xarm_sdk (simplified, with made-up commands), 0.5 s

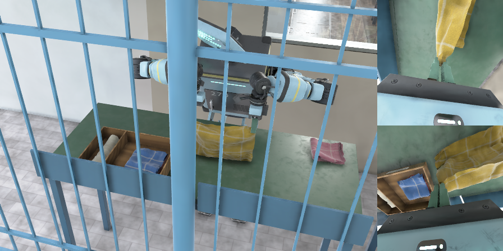R 512 -98 215, 11 0 -99, 0 100 0, 2. L 513 176 210, 11 -1 -99, -99 0 -11, 7. Base. Camera 1874 280 1170, -79 -22 -58, -27 96 0
right.set_servo_cartesian([511.7, -97.9, 214.7, 179.8, 6.5, -179.9])
right.set_gripper_position(13)
left.set_servo_cartesian([513.3, 175.5, 210.1, -173.7, -0.3, -90.2])
left.set_gripper_position(55)
base.move(0.0, 0.0, 0.0)

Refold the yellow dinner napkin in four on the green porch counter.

right.set_servo_cartesian([552.6, -97.6, 173.2, 179.9, 5.6, -179.9])
right.set_gripper_position(0)
left.set_servo_cartesian([554.1, 174.9, 169.5, -174.9, -0.4, -90.2])
left.set_gripper_position(51)
base.move(0.0, -0.2, 0.0)
